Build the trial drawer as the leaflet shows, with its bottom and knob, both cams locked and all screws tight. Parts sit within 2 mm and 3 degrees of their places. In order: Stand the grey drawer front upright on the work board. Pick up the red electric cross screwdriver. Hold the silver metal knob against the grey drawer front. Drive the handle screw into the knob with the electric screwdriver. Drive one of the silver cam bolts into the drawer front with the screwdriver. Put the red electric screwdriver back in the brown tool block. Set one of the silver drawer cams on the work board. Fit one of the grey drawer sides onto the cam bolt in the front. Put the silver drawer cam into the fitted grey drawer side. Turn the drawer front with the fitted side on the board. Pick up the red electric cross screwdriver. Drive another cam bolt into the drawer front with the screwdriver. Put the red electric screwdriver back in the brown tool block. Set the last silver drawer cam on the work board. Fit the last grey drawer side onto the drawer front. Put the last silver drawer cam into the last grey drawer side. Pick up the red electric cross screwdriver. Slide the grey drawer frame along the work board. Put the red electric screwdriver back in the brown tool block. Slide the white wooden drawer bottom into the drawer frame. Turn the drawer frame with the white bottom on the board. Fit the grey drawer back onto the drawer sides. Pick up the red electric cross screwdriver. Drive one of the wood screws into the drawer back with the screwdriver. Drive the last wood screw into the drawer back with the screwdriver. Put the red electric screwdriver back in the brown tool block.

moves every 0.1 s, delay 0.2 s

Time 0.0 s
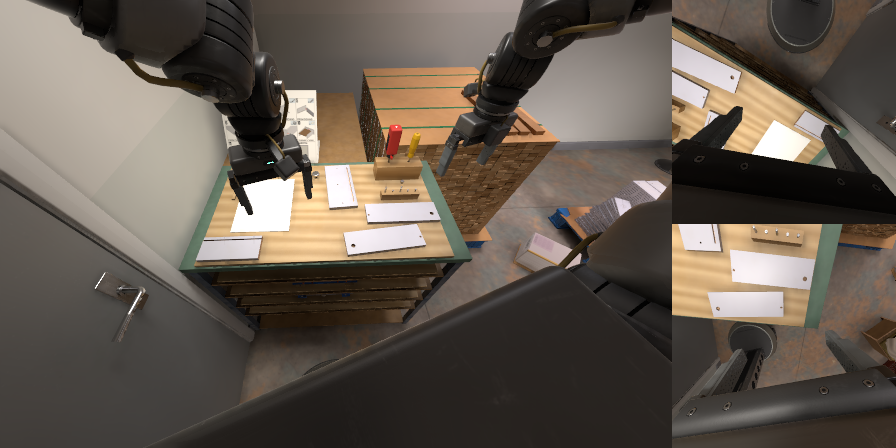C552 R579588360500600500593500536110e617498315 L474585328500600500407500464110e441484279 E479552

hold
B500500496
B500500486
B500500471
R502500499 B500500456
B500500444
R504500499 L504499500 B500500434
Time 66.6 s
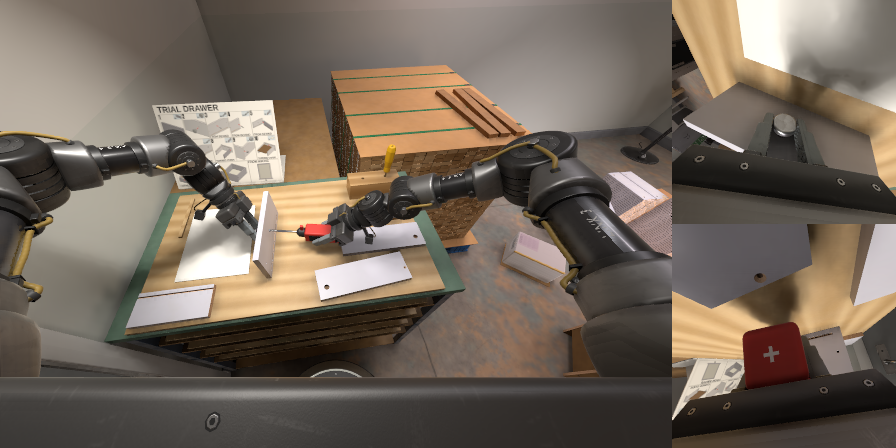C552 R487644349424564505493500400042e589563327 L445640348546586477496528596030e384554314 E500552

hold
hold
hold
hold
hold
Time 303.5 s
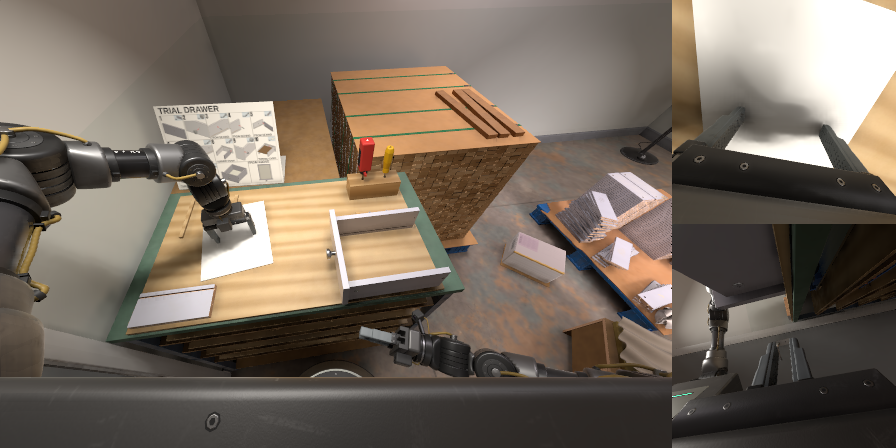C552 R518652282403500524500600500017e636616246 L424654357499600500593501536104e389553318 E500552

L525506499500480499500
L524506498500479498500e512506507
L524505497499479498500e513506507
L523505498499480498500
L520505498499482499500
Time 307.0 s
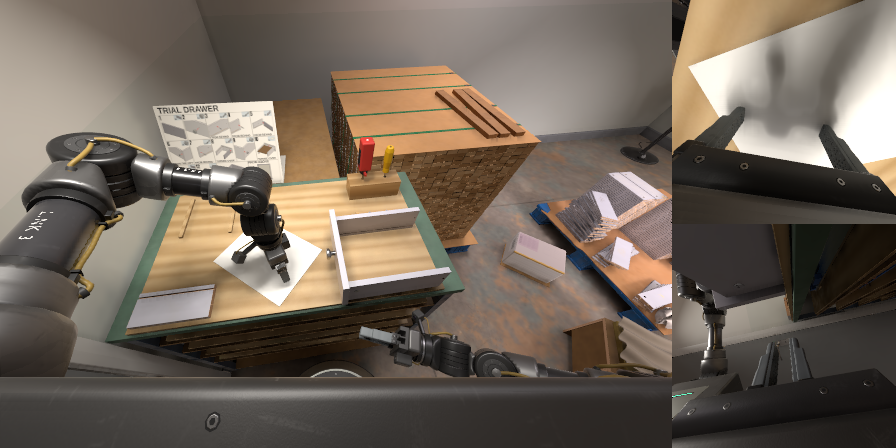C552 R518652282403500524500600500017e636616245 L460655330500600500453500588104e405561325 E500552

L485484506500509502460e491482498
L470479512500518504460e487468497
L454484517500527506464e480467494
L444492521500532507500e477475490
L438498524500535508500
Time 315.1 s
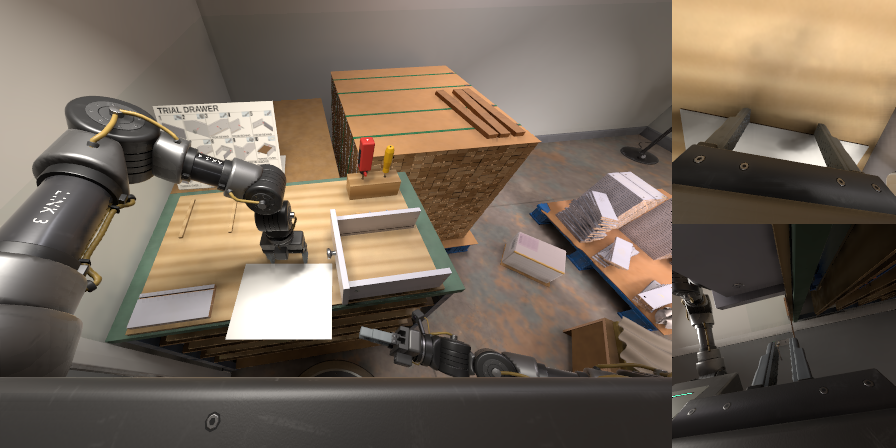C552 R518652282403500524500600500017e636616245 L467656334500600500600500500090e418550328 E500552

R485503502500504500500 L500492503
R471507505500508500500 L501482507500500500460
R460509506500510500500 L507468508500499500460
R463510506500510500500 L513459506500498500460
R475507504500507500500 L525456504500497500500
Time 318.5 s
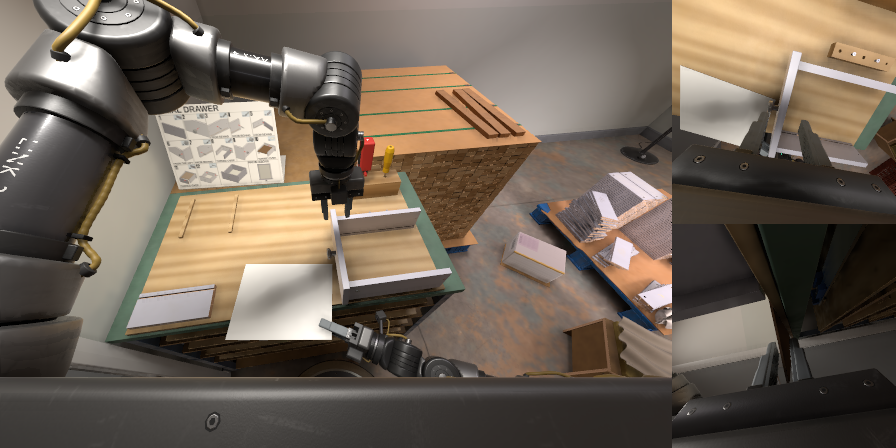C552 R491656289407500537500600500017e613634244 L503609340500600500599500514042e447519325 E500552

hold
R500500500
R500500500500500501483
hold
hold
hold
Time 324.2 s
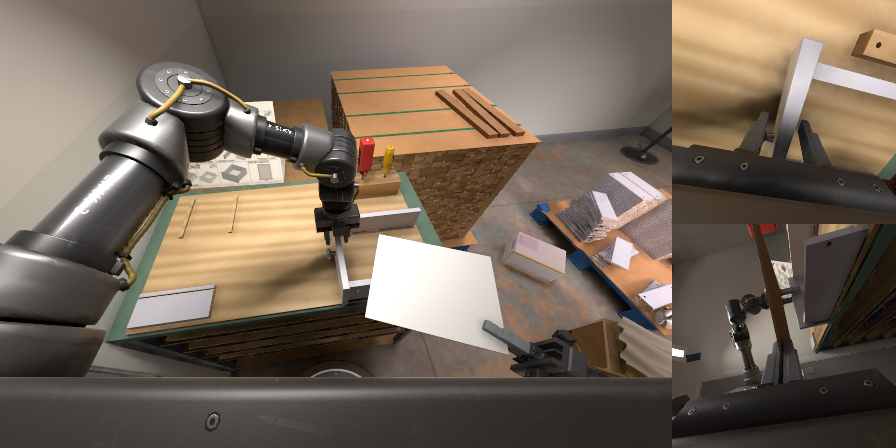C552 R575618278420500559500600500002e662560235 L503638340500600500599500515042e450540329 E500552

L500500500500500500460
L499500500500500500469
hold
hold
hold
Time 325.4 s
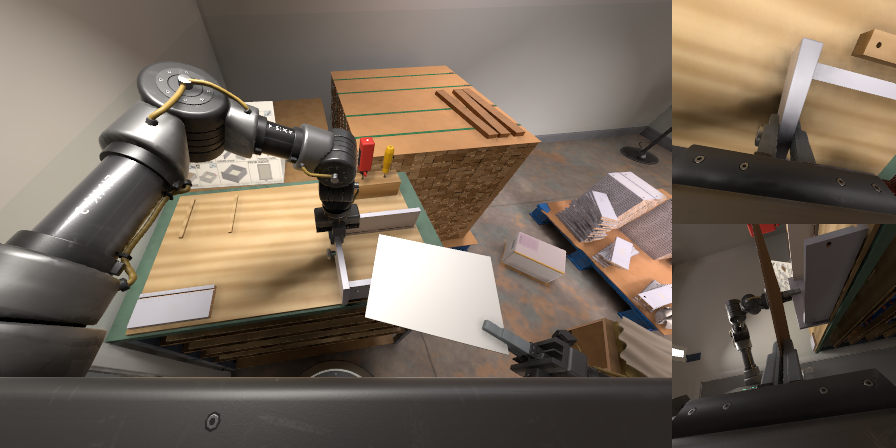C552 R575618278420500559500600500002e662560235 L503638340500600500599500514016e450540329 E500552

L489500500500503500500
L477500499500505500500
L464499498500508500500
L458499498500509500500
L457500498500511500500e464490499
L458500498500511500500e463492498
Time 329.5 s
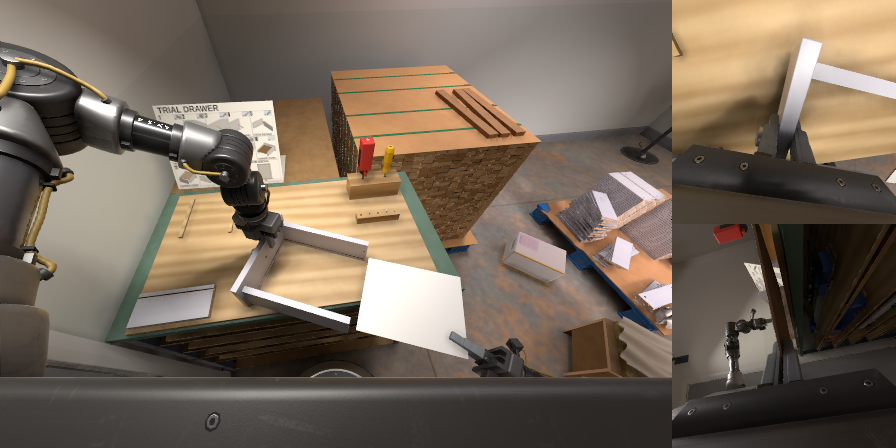C552 R572652280419499559499600500002e654591228 L454638337500600500596500472016e406533323 E500552

R495499499
R496499500
R497499501
R497499502
R497500502
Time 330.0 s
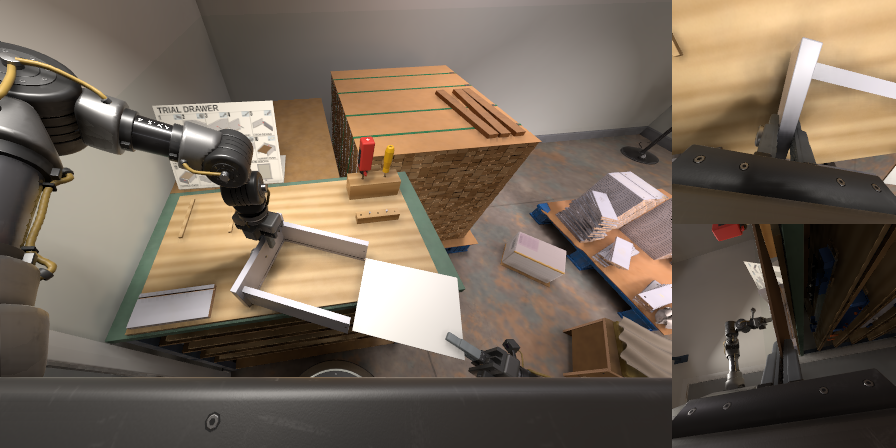C552 R570652280419499559499600500002e654592228 L454638337500600500596500472016e406533323 E500552

R497500501
R498501500500498501500
hold
R498501500
R498501500
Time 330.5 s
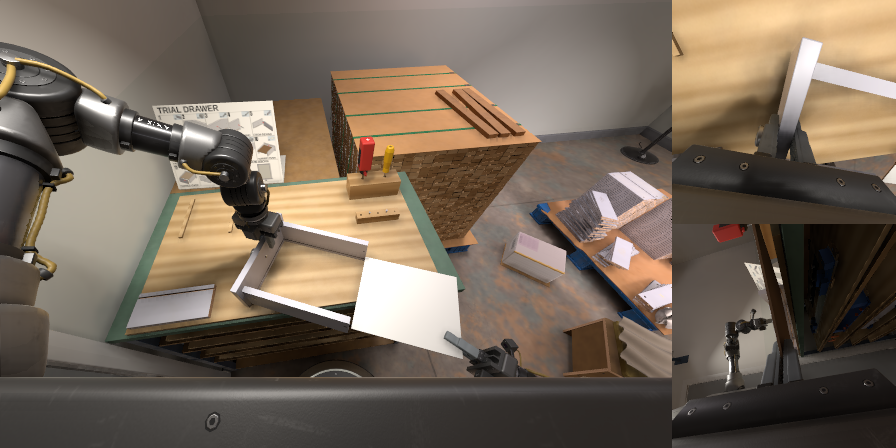C552 R570652281419499559499600500003e653593228 L454638337500600500596500472016e406533323 E500552

R498501500499498500500
R498501500
R498501499
R498502499
R498502499499498500500
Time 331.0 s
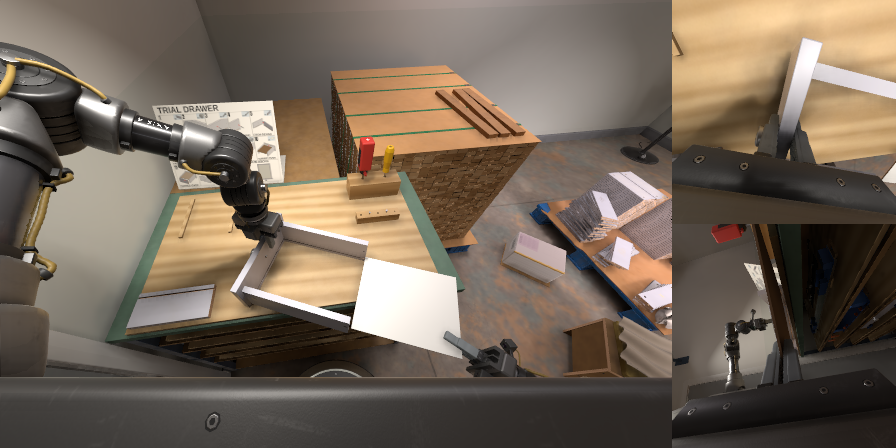C552 R570653281419499559499600500003e653593228 L454638338500600500596500472016e406533323 E500552

hold
R500501500498500500500
R500500501
R499499502
R499498502
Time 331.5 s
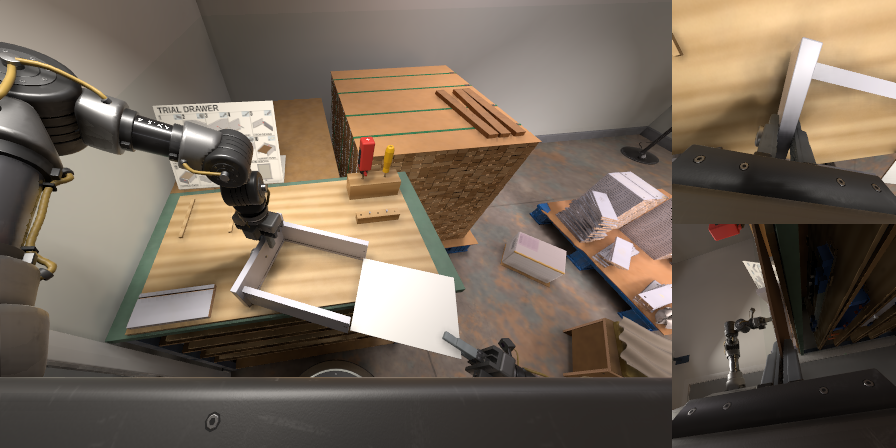C552 R569653281418499558498600499003e653593229 L454638338500600500596500472016e406533323 E500552

R499497503
R499497503500501499500
R499497503
R498498501
R497498500
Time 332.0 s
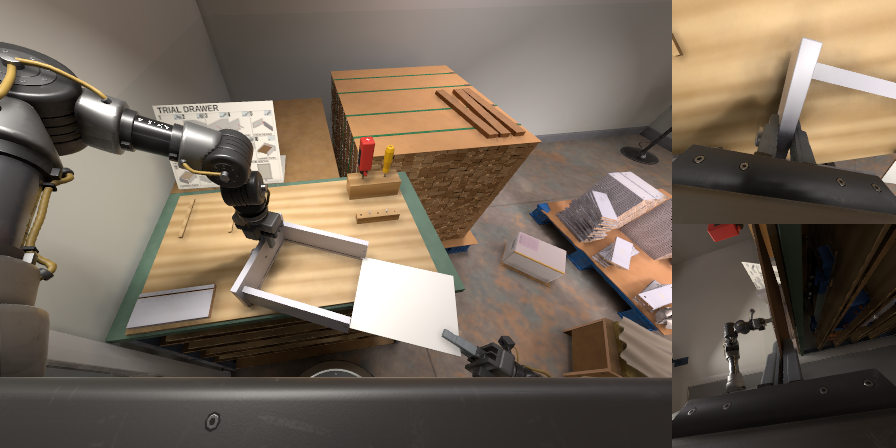C552 R569652282419500558499600498003e653592229 L454638338500600500596500472016e406533323 E500552

R497499500
R497499500500502500500
R497500500501502500500
R497501500
R497502501502501500500
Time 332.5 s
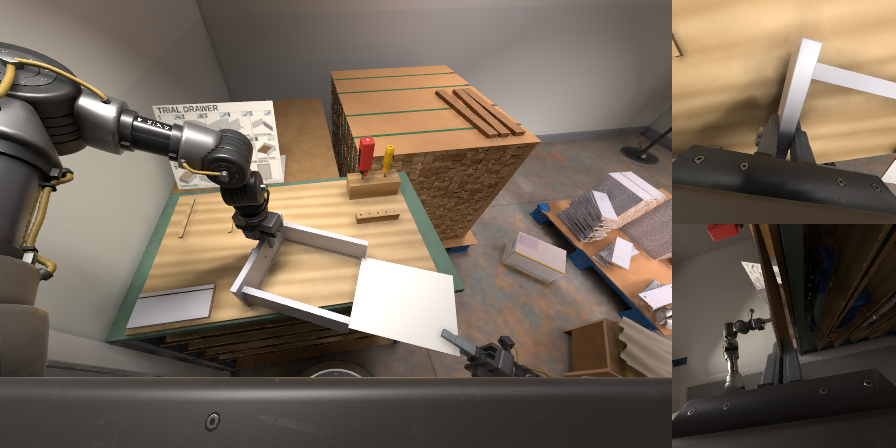C552 R568652281419501558500600498003e653592229 L454638338500600500596500471016e406533323 E500552

R498502501
R498502501502501500500
R498502501502502499500
hold
R498502501502501499500
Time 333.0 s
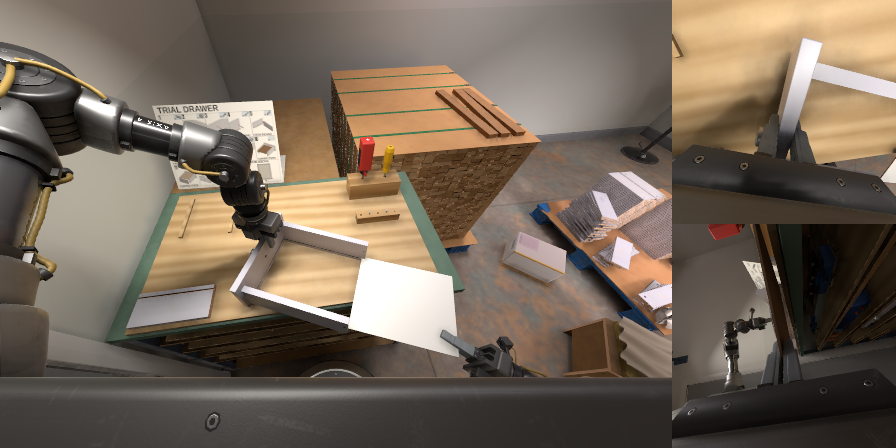C552 R568653281419499558499600500003e652594229 L454638338500600500596500471016e406533323 E500552

R498502501502501499500
R499502501
R501502501502501499500
R500502500503501499500
R499501499502502499500
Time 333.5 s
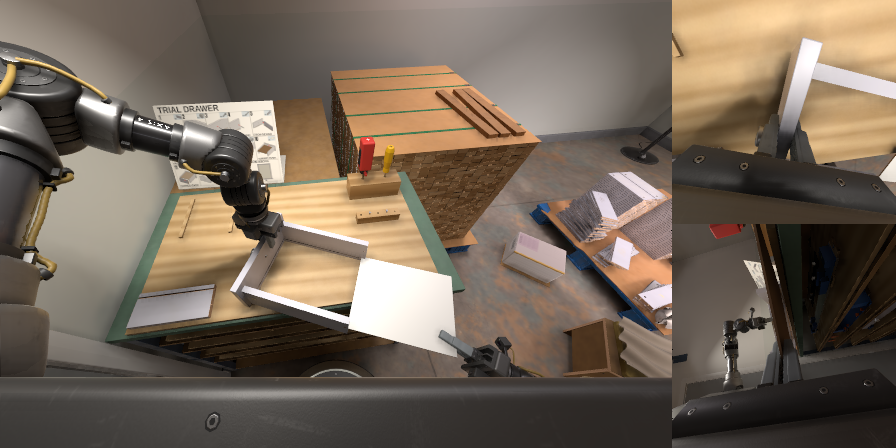C552 R568653282419498558499600502003e652595228 L454638338500600500596500472016e406533323 E500552

R497499498501502498500
R495497498500502499500
R495497498499502499500
R494497498499502500500
R495497497499502500500
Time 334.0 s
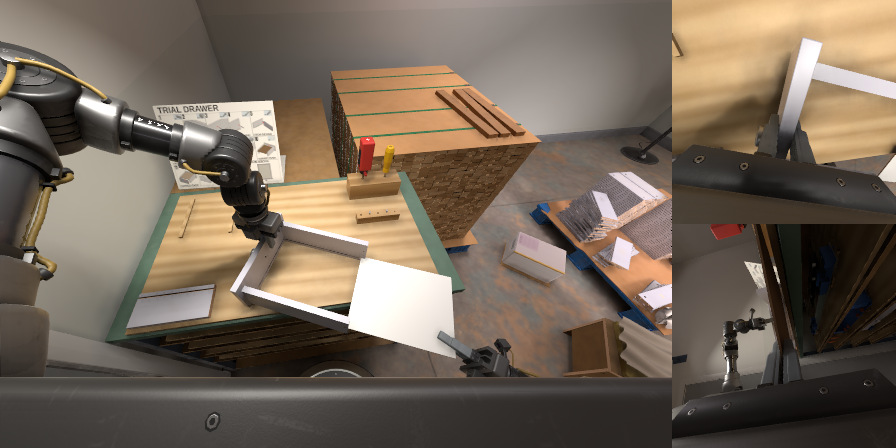C552 R566653281420499560500600501003e652595228 L454638338500600500596500472016e406533323 E500552

hold
hold
hold
R495499501
R490499503
R483499505
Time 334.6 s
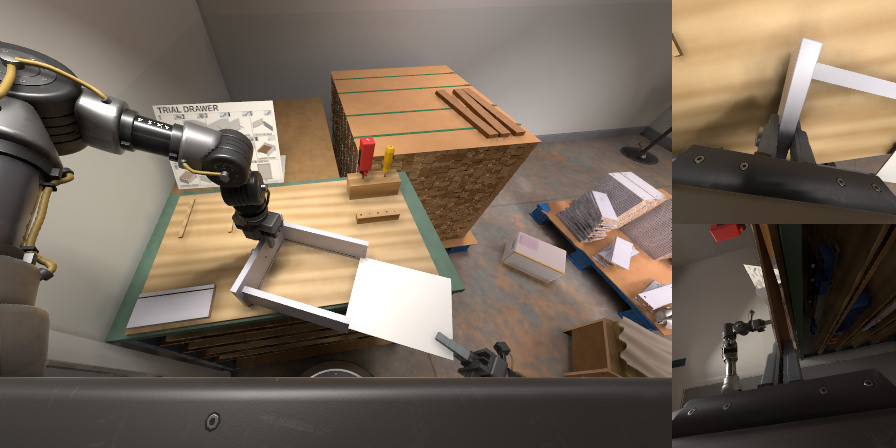C552 R565652280421500562500600500003e651596227 L454638337500600500596500472016e406533323 E500552

R477499507
R470499508
R466499510
R463499510
R462499511e483524508
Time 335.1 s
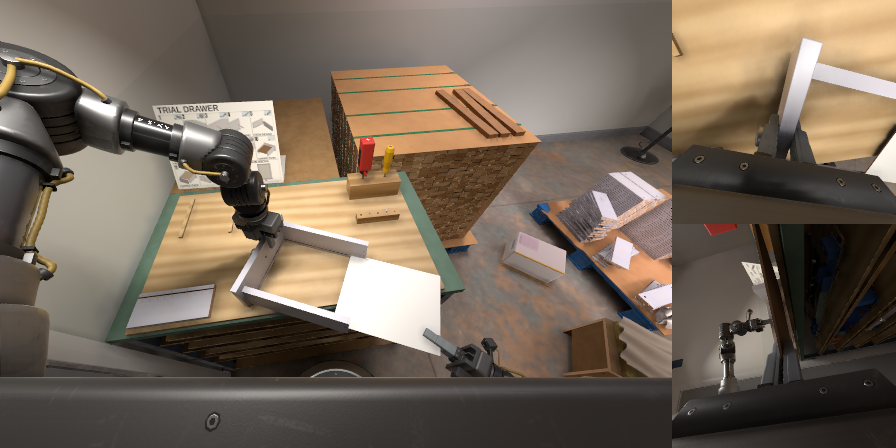C552 R555652283421500562500600500002e648602228 L454638337500600500596500472016e406533323 E500552

R462499511e482525509
R462500511
R462500511
R462499511
R462499511
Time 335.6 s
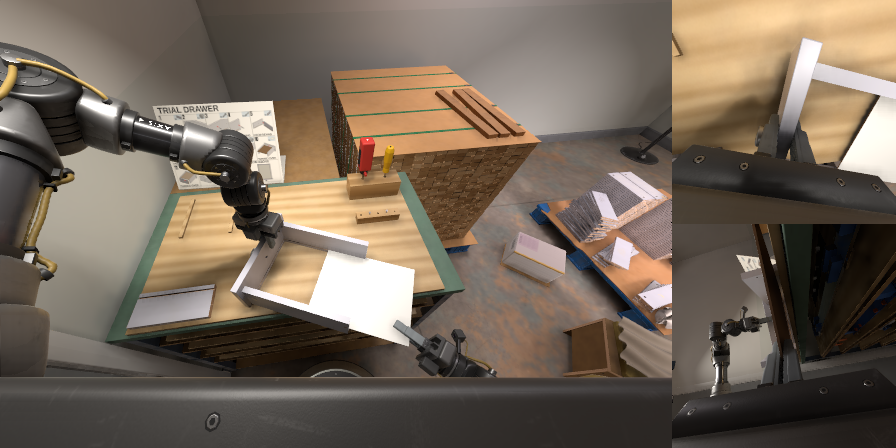C552 R537652288421500562500600500002e639614231 L454638337500600500596500472016e406533323 E500552

R462499511
R462499511
R462499511
R463499511e472521511
R463499510e471520512
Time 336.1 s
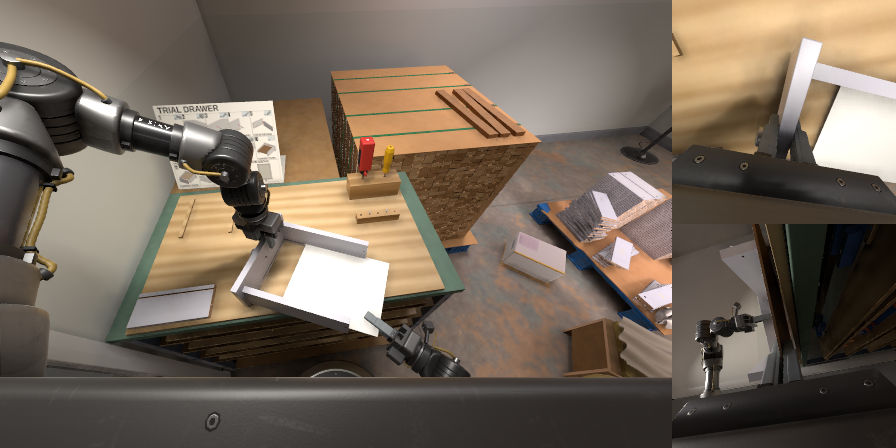C552 R519652294421500562500600500002e627626235 L454638337500600500596500472016e406533323 E500552

R469499509
R476500507
R485499504
R490499503
R493499502
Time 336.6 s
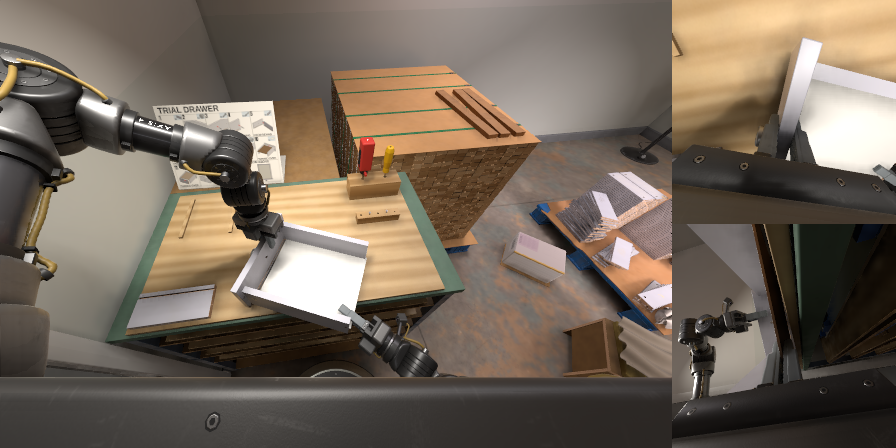C552 R504653298421500562500600500002e616633239 L454638337500600500596500472016e406533323 E500552

R493499502
R494499501
R494499502
hold
hold
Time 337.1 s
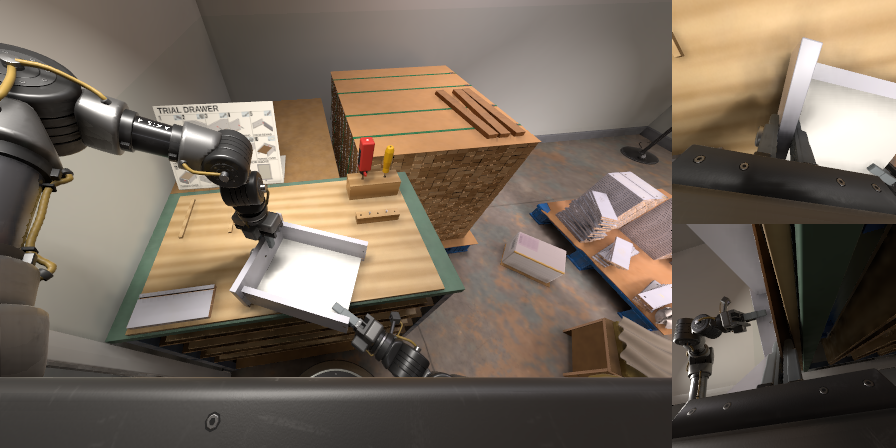C552 R501653298422500562500600500002e614634239 L453638338500600500596500471016e405533323 E500552

hold
R497499501
R498499501500499500510
hold
hold
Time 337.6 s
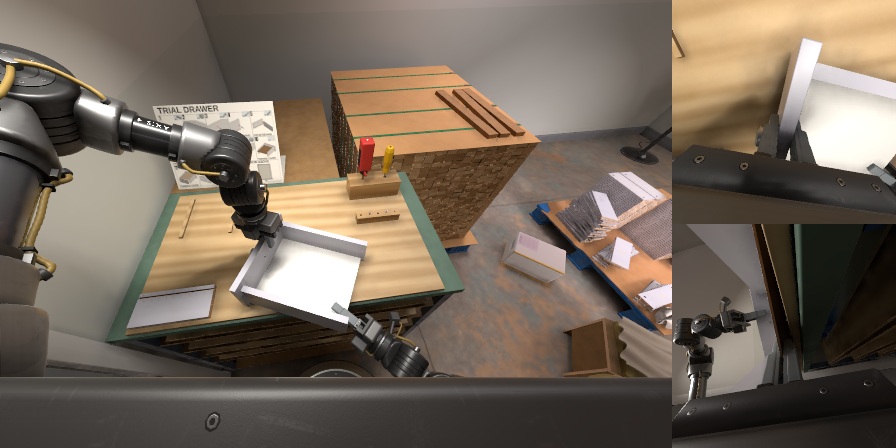C552 R501653299422500562500600500002e614634239 L453638338500600500596500471016e405533323 E500552

R500500500
hold
hold
hold
R500499500
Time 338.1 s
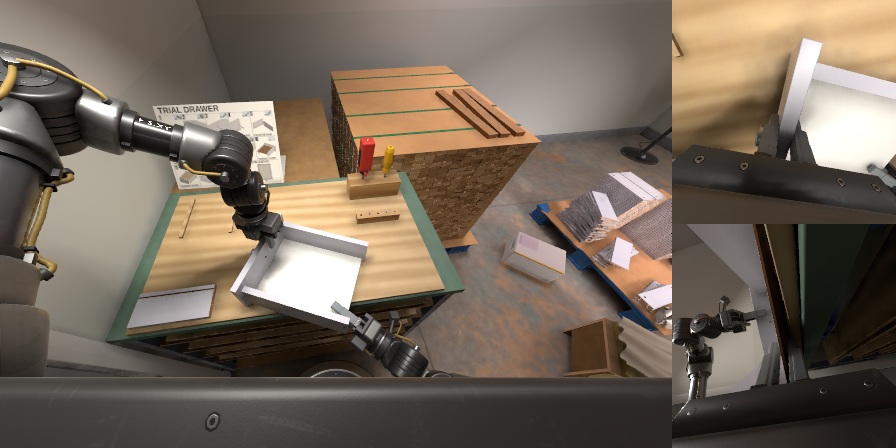C552 R501652299421500562500600500012e614634239 L454638338500600500596500471016e406533323 E500552

R501498499
R507498495
R513499490
R520500485
R523499481501500500529
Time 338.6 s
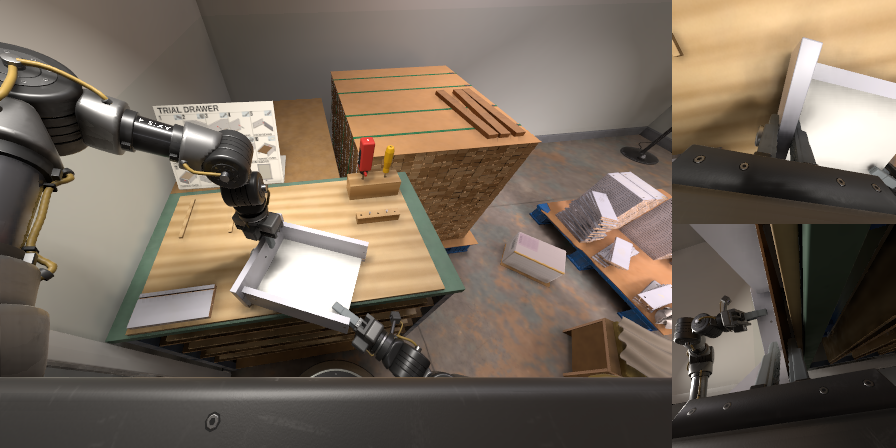C552 R504652296421500562500600500012e616633238 L454638337500600500596500472016e406533323 E500552

R528495478503499500500
R530488479508496499500 L501499502500501500500
R522473490518489497500e532475516 L503499510500505500500
R509459503529483496500e528475538 L507499520500510500500
R501450513536480495500e523475551 L510499531500515500500
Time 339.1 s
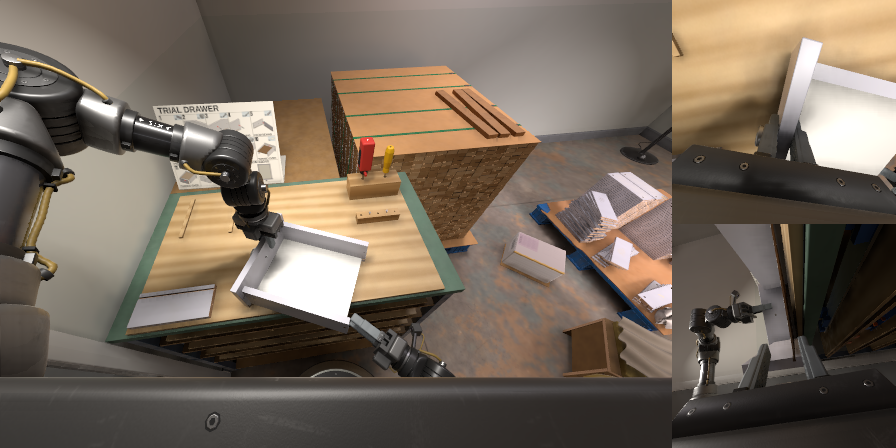C552 R515647289418496557502599510041e629624235 L454638339500600500595500470016e407533324 E500552

R499450514537479495500 L512499537500517500500
R499453513537479495500 L513499538500518500500
R499456512537479495500 L513499537500518500500
R499459512538479494500 L513499537501518500500e524509507
R500463512537480494500 L513499538501519500500e526511507
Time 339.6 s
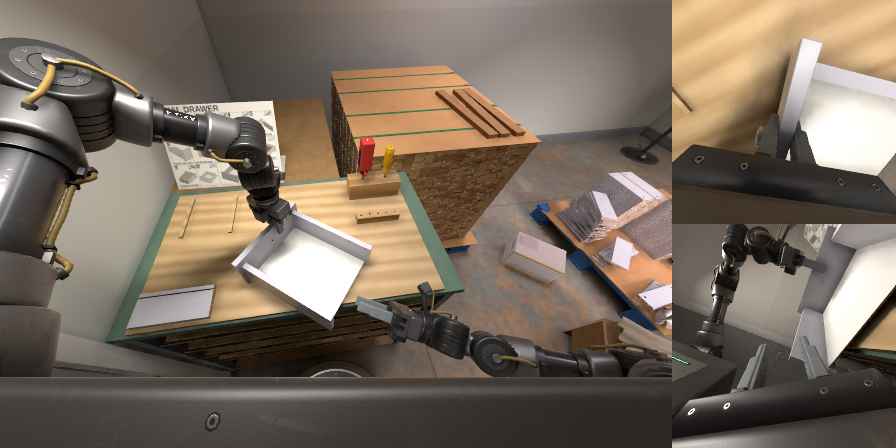C552 R515625294404480519497577564041e637612258 L460638354500600500583500444016e417534327 E500552

R501466512537480494500 L513499538501519500500e528509506
R501469511537480494500 L514499537501519500500e531512506
R502471512537479494500 L514499536501518500500
R502472513537479494500 L514499535501518500500
R502474514537479493500 L511499531501516500500e531516503
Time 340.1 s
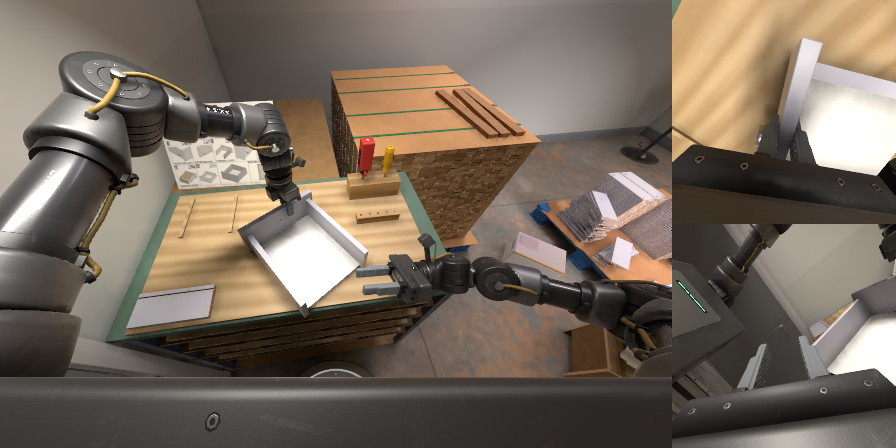C552 R515609299403491478476529593041e638597281 L466638372500600499561500421016e431539330 E500552

R503477513537479493500 L509499524501513500500e525517502
R503478514537479492500 L505499514
R503479514536479491500e479441544
R504480516535479490500e476433541
R504482517535478489500e471430536
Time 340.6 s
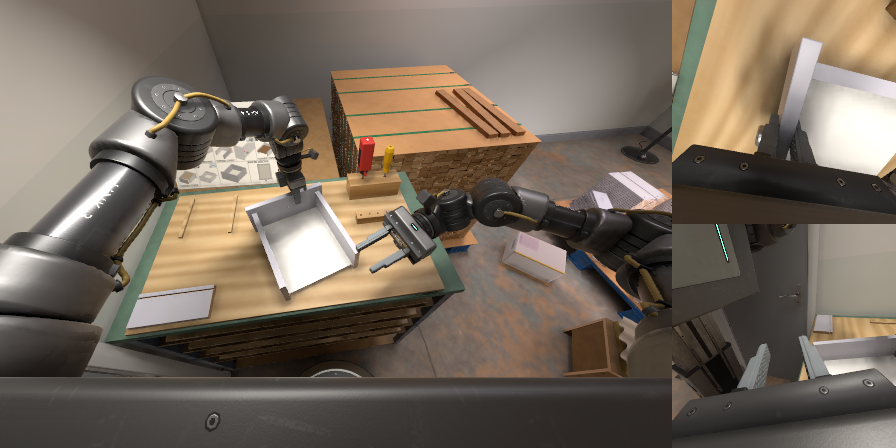C552 R517598306417524450446479581041e630574303 L470638382499600500545500411016e442545330 E500552

R505484518534478488500
R505484519534478487500
R505486521533478485500
R506487523533478484500
R506489523532479482500
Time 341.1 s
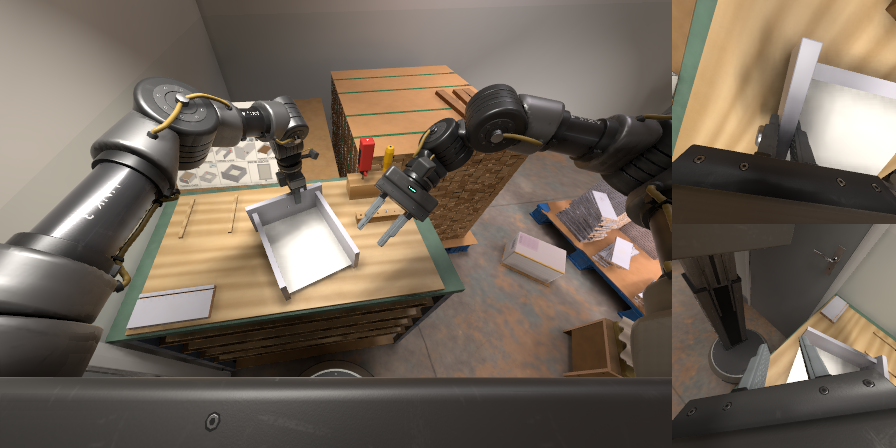C552 R520591315444567451417459538041e615541317 L470638382499600500546500411016e442545330 E500552

R507490524532480480500
R507492525532481478500e447435497
R507494526530482477500e445434489
R506495524526484480500e450446487
R505495520521487483500e458458486
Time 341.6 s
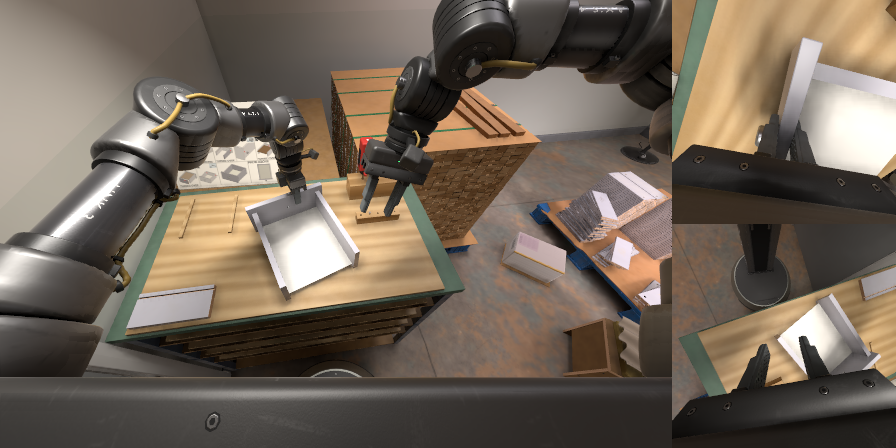C552 R523586327483597481402481491041e593510317 L470638382499600500546500411016e443545330 E500552

R503497511513493490500e474476491
R501499505
hold
hold
R500500499 L501499500
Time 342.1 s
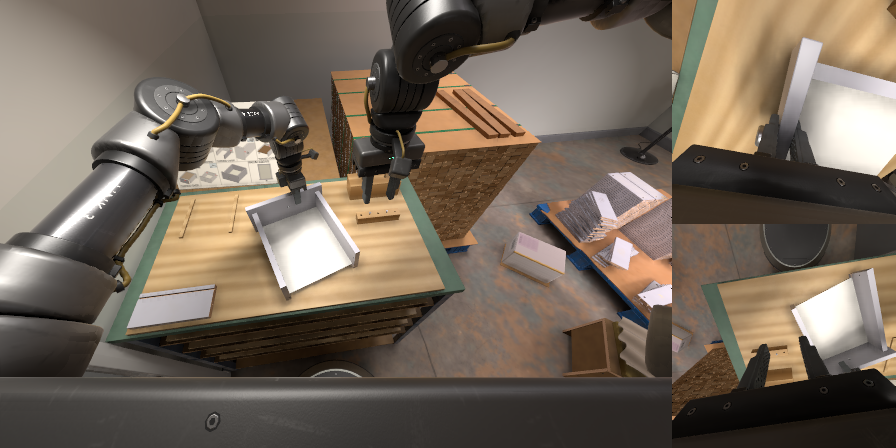C552 R525585332500600500403500477041e582499314 L470638382499600500546500411016e443545330 E500552

hold
hold
R500500498
hold
hold
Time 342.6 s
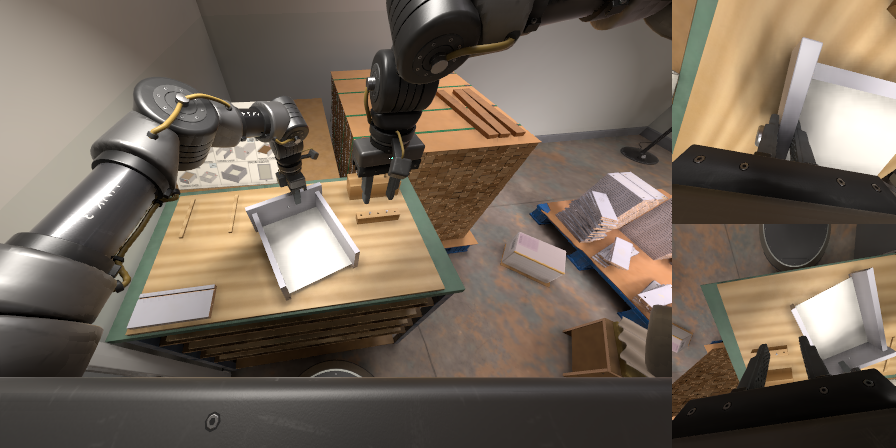C552 R525585332500600500403500478041e582499313 L470638382499600500546500411016e443545330 E500552

hold
L501499500500501499510
L501499500500501499506
hold
hold
hold
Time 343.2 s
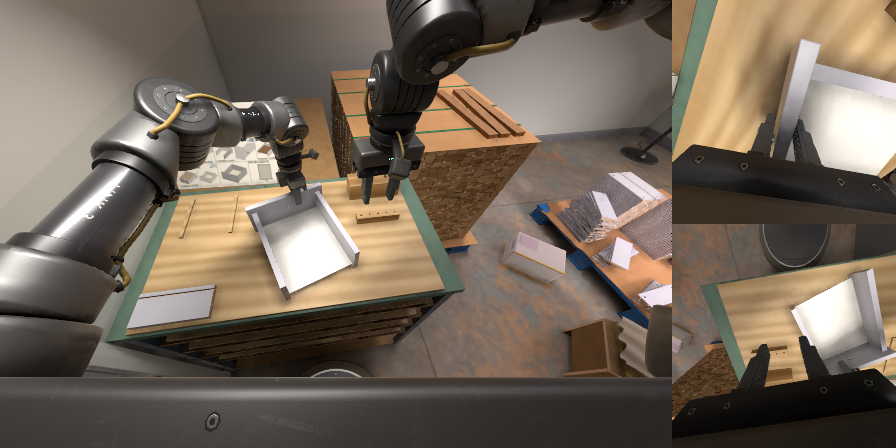C552 R525585332500600500403500478041e582499314 L470638382500600500545500411022e442545330 E500552

hold
L500500500500500500518
hold
hold
hold
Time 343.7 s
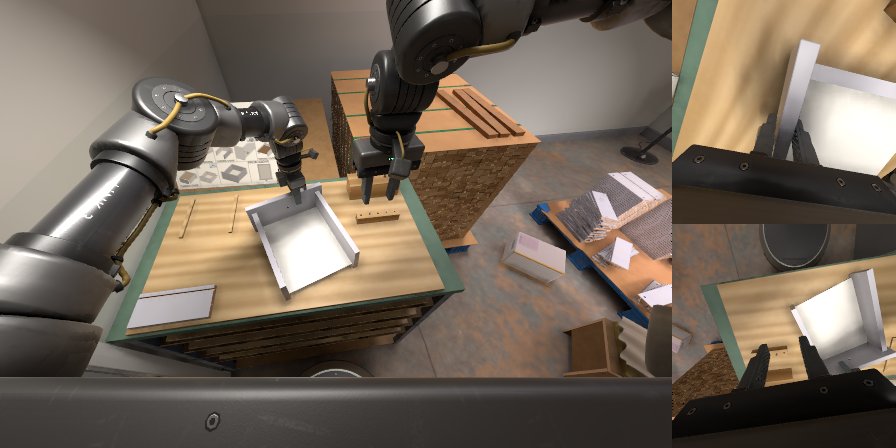C552 R525585332500600500403500478041e582499314 L470638382500600500545500411032e442545330 E500552

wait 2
L500498500
L500488499
L500476499
L499465500
L498459498500500500540
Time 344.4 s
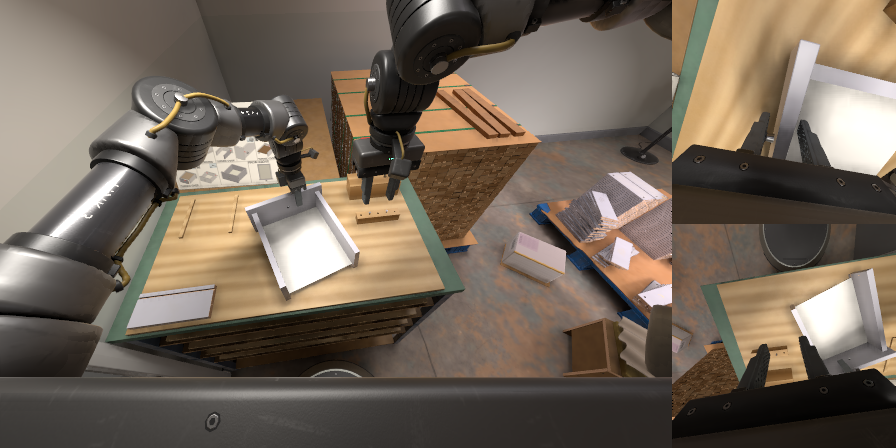C552 R525585332500600500403500478041e582499313 L470635382500600500545500411040e442542330 E500552

L491458487500501502540
L482461474499503503540
L472468462498504505540
L466474456498505505540
L462483451498506506533
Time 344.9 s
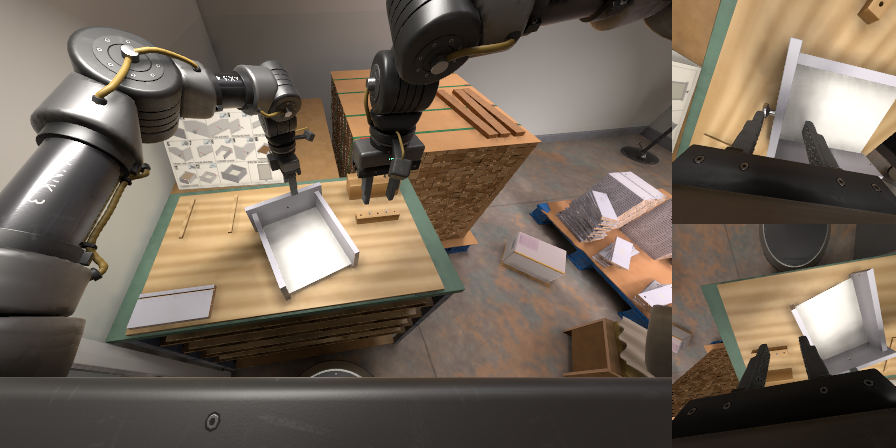C552 R524585332500600500403500478041e582499314 L465617376498600500543501410068e431526327 E500552

L461492449497506506500
L461501448497506506500
L461507448497505506500
L461511449497506506500
L461514449497506506500e469499487
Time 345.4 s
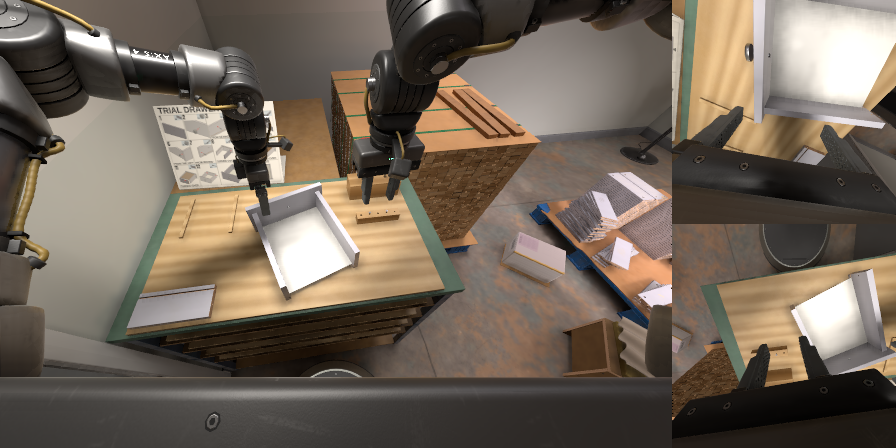C552 R525585332500600500403500478041e582499314 L448612353488599498535502406109e410518320 E500552

L462516449497506506500
L463517450497505506500
L463520450497505506500
L464523452497505506500
L466528455498505506500
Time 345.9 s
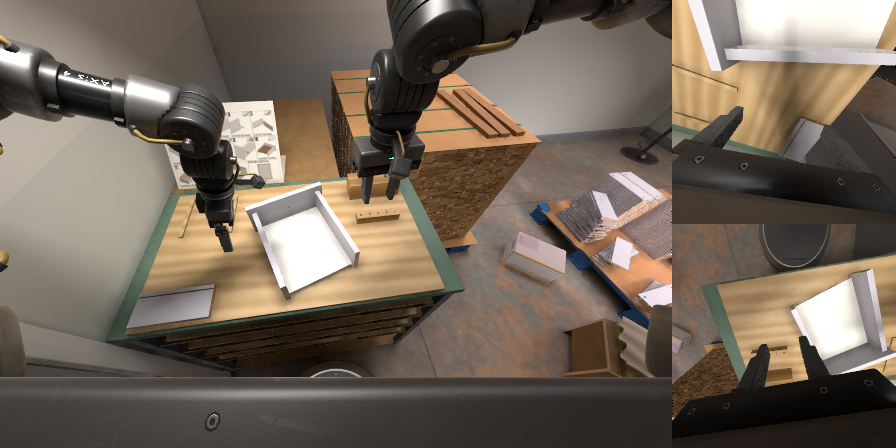C552 R525585332500600500403500478041e582499314 L428620327477597496525502403109e395520315 E500552

L467533457498505506500
L470538460498505505500e490530503
L473540463498504504500
L477537469498503504500
L482530475499503503500
